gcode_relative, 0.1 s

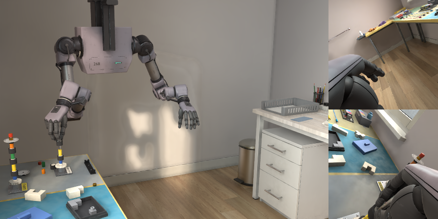R 510 -351 916, 7 -2 -100, 68 -73 6, 4, tips 15 37 124, 21 56 125, 5 57 124, -12 43 56, -28 40 51. L 404 306 861, 21 -17 -96, -97 4 -22, 96, tips 15 12 123, 26 -105 124, 5 -106 125, -16 -106 122, -40 -102 103. Base. Camera 2037 -574 1379, -88 41 -22, 42 91 0

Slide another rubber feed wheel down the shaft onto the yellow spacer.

T1 G91 G1 X0.8 Y-0.4 Z5.1 A0.3 B-1.0 C0.0 S0.0
